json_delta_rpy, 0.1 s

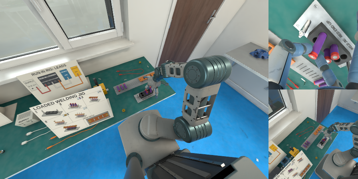R 372 -179 92, 23 2 -97, -7 100 0, 15, tips 0 -16 157, 108 0 150, 0 18 157, -108 0 150. Base. Head -23 57. Camera 5 136 768, 50 -21 -84, -39 -92 0

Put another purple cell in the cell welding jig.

{"arm": {"position": {"x": -2.9, "y": 0.3, "z": -0.5}, "rotation": {"roll": 0.0, "pitch": -3.0, "yaw": -0.1}, "grip": 0.00}}
